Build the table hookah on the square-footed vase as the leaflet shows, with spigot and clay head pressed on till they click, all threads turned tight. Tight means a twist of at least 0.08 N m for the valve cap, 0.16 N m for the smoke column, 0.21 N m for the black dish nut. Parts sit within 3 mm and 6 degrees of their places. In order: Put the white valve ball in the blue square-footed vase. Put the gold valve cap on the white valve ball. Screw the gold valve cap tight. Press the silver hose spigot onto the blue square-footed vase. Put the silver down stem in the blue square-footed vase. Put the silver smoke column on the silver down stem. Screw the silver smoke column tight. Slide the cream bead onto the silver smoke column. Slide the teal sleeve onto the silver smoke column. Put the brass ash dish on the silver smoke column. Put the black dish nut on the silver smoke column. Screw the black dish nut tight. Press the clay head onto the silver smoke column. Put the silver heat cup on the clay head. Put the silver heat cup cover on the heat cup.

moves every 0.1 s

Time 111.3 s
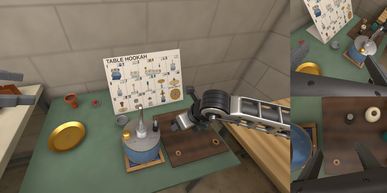C543 R535610325489592538593496536065e607559274 L427550310558557558570500429110e387580241 E500543

R529524535508533499500
R525524536510533500500e487515504
R520524534511531501500e483516506
R515523531512529501500
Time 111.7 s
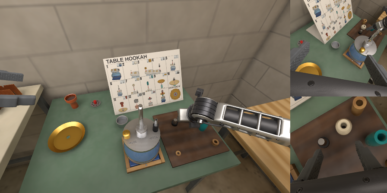C543 R547621340511586550599494488065e602565275 L427550310558557558570500429110e387580241 E500543

R511520525511524502500
R507515518510519502500
R504508509506511501500
hold
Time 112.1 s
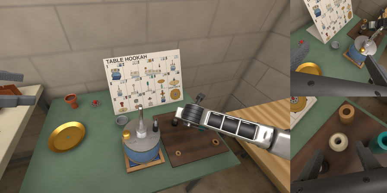C543 R551627348524579556592500460065e595572276 L427550310558557558570500429110e387580241 E500543

hold
R499500500
hold
hold
R502508506
